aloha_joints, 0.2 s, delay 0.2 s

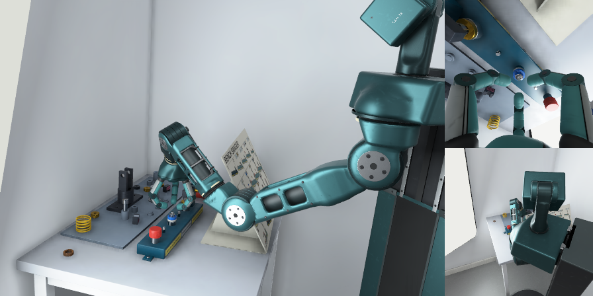R joints 54 51 80 -36 -106 -137, 352 -473 83, 0 0 -100, 41 91 0, 32, tips 0 -24 136, 21 12 136, -21 12 136. Torso joints 520. Base. Camera 722 580 563, -43 -87 -25, -90 42 8
[0.936, 0.890, 1.404, -0.622, -1.843, -2.394, 0.21, 0.000, -0.024, 0.136, 0.021, 0.012, 0.136, -0.021, 0.012, 0.136, 0.520, 0.000, 0.000, 0.000]

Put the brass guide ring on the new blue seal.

[0.936, 0.885, 1.408, -0.622, -1.842, -2.393, 0.22, 0.000, -0.024, 0.136, 0.021, 0.012, 0.137, -0.020, 0.012, 0.136, 0.554, 0.000, 0.000, 0.000]
